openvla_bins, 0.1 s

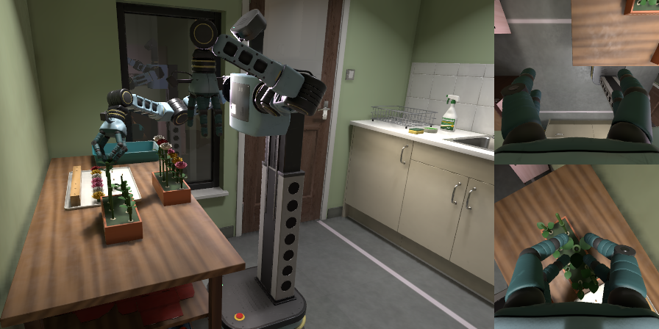R -474 -27 1146, -8 95 -31, -100 -6 7, 20, tips 19 -18 131, 19 18 131, -19 18 131, -19 -18 131. L -111 -99 869, -3 96 29, -41 -28 87, 112, tips 19 66 131, 19 -66 131, -19 -66 131, -19 66 131. Base. Camera 578, 3 -96 -29

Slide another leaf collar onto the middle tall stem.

128 133 129 128 128 128 45 128 128 128 128 128 128 128 128 128 128 128 128 128 128 128 128 128 128 255 128 128 128 128 128 128 128 128 128 128 128 128 128 128 128
